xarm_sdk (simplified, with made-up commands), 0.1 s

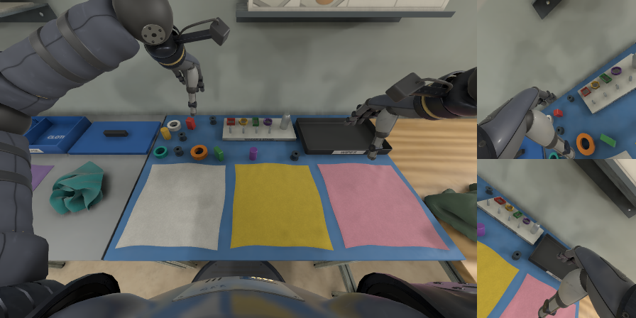R 411 -301 164, 0 0 -100, 100 0 0, 96, tips 15 -12 123, 21 106 124, 4 106 125, -13 107 122, -28 104 102. L 528 115 195, 0 0 -100, -100 0 0, 96, tips 15 12 123, 21 -106 124, 4 -106 125, -13 -107 122, -28 -104 102. Base. Head 0 52. Camera 126 0 439, 62 0 -79, 0 -100 0
right.set_servo_cartesian([411.1, -300.7, 164.4, -179.9, 0.0, 90.0])
right.set_gripper_position(850)
right.move_thumb(14.9, -12.0, 123.1)
right.move_index(21.1, 105.6, 124.2)
right.move_middle(3.9, 106.3, 125.3)
right.move_ring(-12.6, 106.7, 121.6)
right.move_little(-28.2, 104.4, 102.2)
left.set_servo_cartesian([528.5, 115.2, 195.1, 179.9, 0.0, -90.0])
left.set_gripper_position(850)
left.move_thumb(15.1, 12.0, 123.1)
left.move_index(21.1, -105.7, 124.2)
left.move_middle(4.0, -106.2, 125.3)
left.move_ring(-12.5, -106.9, 121.5)
left.move_little(-28.1, -104.4, 102.2)
base.move(0.0, 0.0, 0.0)
head.move(0.0, 52.0)

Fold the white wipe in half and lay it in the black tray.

right.set_servo_cartesian([410.6, -300.6, 164.6, -180.0, 0.0, 90.0])
left.set_servo_cartesian([528.0, 115.3, 195.3, 180.0, 0.0, -90.0])
base.move(-55.3, 0.0, 0.0)
